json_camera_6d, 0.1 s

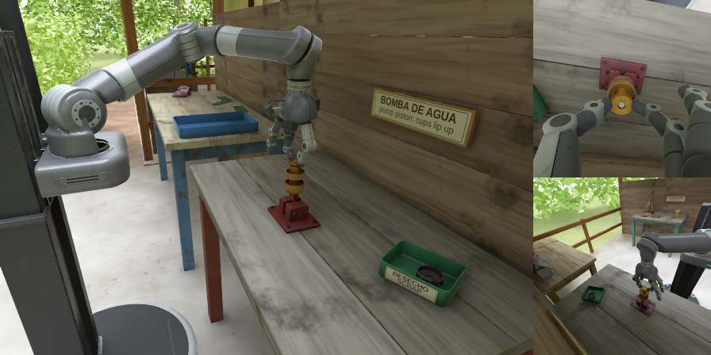R 81 -61 926, -1 92 40, -46 -36 81, 29, tips 0 -28 175, 30 94 176, 0 25 177, -30 95 176. Camera 1334, 1 -92 -40
{"arm": {"position": [0.081, -0.061, 0.926], "rotation": [-0.887, 0.176, -0.426, -0.461, -0.359, 0.811], "gripper": 0.029, "thumb": [0.000, -0.028, 0.175], "index": [0.030, 0.094, 0.176], "middle": [0.000, 0.025, 0.177], "ring": [-0.030, 0.095, 0.176]}}

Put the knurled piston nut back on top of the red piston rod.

{"arm": {"position": [0.081, -0.060, 0.926], "rotation": [-0.829, 0.216, -0.516, -0.559, -0.337, 0.758], "gripper": 0.032, "thumb": [0.000, -0.030, 0.175], "index": [0.030, 0.094, 0.176], "middle": [0.000, 0.027, 0.177], "ring": [-0.030, 0.095, 0.176]}}
